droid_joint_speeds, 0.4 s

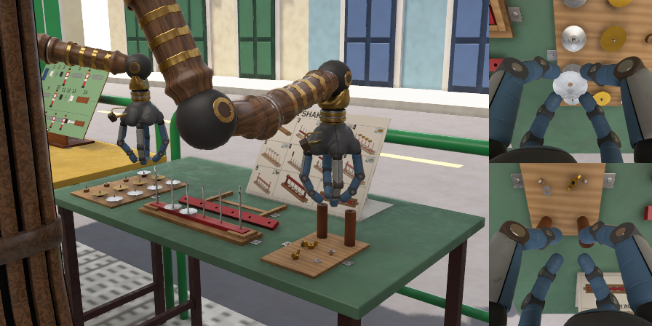R joints 90 24 -89 101 25 -101 -41, 537 -421 113, 0 0 -100, 71 70 0, 39, tips 0 -30 179, 29 0 179, 0 29 179, -29 0 179. L joints 68 57 -119 111 48 -79 11, 504 256 117, 1 0 -100, -70 71 0, 44, tips 0 32 178, 32 0 178, 0 -32 178, -32 0 178. Torso joints 616. Base. Camera -557 -1135 520, 72 65 -24, 67 -74 -2

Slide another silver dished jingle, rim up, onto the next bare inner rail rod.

[0.00, 0.00, 0.00, 0.00, 0.00, 0.00, 0.00, 0.80, 0.000, 0.000, 0.000, 0.000, 0.000, 0.000, 0.000, 0.000, 0.000, 0.000, 0.000, 0.000, -0.36, -0.18, 0.11, 0.19, -0.11, -0.31, 0.45, 0.85, 0.000, 0.000, 0.000, 0.000, 0.000, 0.000, 0.000, 0.000, 0.000, 0.000, 0.000, 0.000, -0.001, 0.000, 0.000, 0.000]
